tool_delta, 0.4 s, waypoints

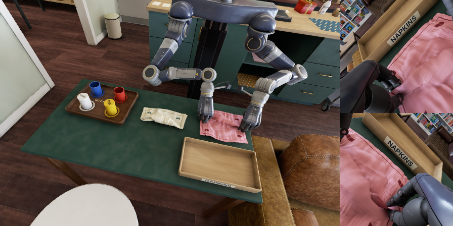R 238 655 512, 0 100 -1, -1 -1 -100, 0, tips 14 36 124, 24 48 125, 5 50 124, -10 42 57, -22 41 52. L 427 655 472, 0 100 -1, 38 1 92, 0, tips 16 -42 122, 23 -55 125, 6 -54 124, -10 -41 58, -21 -41 53. Base. Camera 670, 6 77 64, 100 -8 0

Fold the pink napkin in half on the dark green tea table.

R502500487t502515495i497492496m500493497r500500499l500500499 L502500487500500500500t501489496i499506498m500505498r499498498l500499498 B500500500
